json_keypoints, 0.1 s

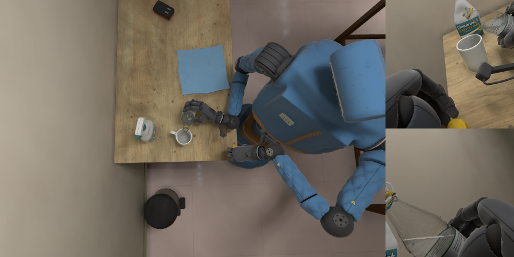R 344 -401 104, 67 -64 -37, -28 -68 67, 48, tips 17 14 123, 26 78 124, 6 78 124, -15 79 121. L 332 -121 127, -9 -15 -99, -81 58 -1, 16, tips 17 -31 124, 25 -64 124, 6 -63 125, -14 -58 121. Camera 522 -244 1206, -13 -9 -99, -64 77 1
{"right": {"points": [263.4, -323.7, 148.6, 353.3, -377.4, 80.8, 334.5, -423.8, 126.5], "thumb": [16.9, 13.9, 123.4], "index": [26.4, 78.0, 124.5], "middle": [5.6, 78.2, 124.4], "ring": [-15.4, 78.7, 120.9]}, "left": {"points": [342.6, -103.0, 245.7, 317.1, -110.1, 127.3, 346.3, -130.9, 127.7], "thumb": [16.9, -30.6, 123.6], "index": [25.0, -63.6, 124.2], "middle": [5.6, -62.5, 124.6], "ring": [-13.5, -57.5, 121.1]}}

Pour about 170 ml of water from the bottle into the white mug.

{"right": {"points": [263.4, -324.8, 147.1, 349.8, -384.1, 82.9, 335.3, -420.4, 118.9], "thumb": [19.0, 37.6, 119.3], "index": [28.4, 66.9, 123.4], "middle": [5.6, 71.4, 122.3], "ring": [-18.4, 76.7, 120.9]}, "left": {"points": [338.2, -118.9, 209.5, 319.7, -116.5, 89.9, 342.8, -138.4, 90.2], "thumb": [16.8, -33.9, 122.3], "index": [25.0, -62.2, 123.7], "middle": [5.6, -61.8, 124.4], "ring": [-13.6, -57.4, 121.1]}}
